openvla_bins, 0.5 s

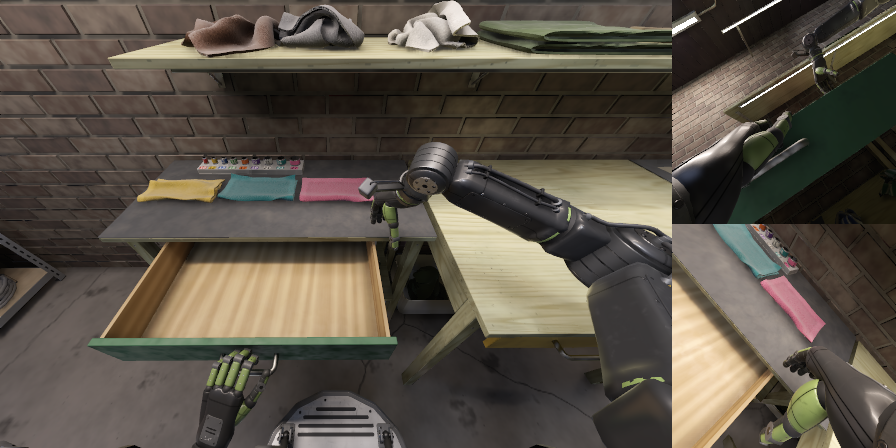R 119 17 551, 4 82 57, -26 -55 80, 92, tips 15 -7 124, 21 100 125, 4 100 125, -12 101 121, -27 99 105. L -180 317 501, 22 -32 92, -11 93 35, 0, tips 64 -95 79, 23 -80 105, 5 -83 111, -13 -78 105, -32 -68 91. Base. Head 0 45. Camera 1279, 0 -71 -71

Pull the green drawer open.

128 128 128 128 128 128 244 128 128 128 128 128 128 128 128 128 128 128 128 128 128 128 127 124 123 128 128 128 0 128 128 128 128 128 128 127 127 128 128 128 128 128 128 128 128 128 128 128 128
